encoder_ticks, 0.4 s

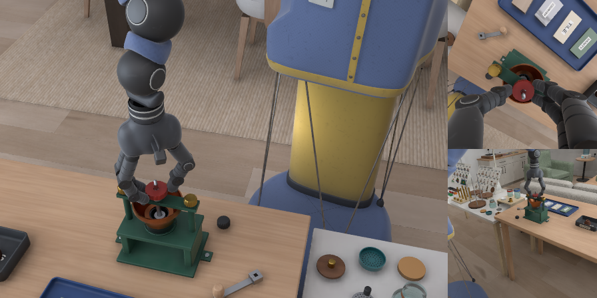R joints 135 25 -143 110 -49 28 -144, 738 -188 188, -1 0 -100, 65 -76 0, 36, tips 0 -30 177, 15 29 179, -15 28 178. Torso joints 581. Camera 1332 227 925, -68 -31 -67, -41 91 0
3581,2329,425,3305,1492,2363,411,36,0,-30,177,15,29,179,-15,28,178,581

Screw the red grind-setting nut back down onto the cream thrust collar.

3547,2362,488,3299,1423,2344,647,19,0,-15,172,15,17,175,-15,18,175,580
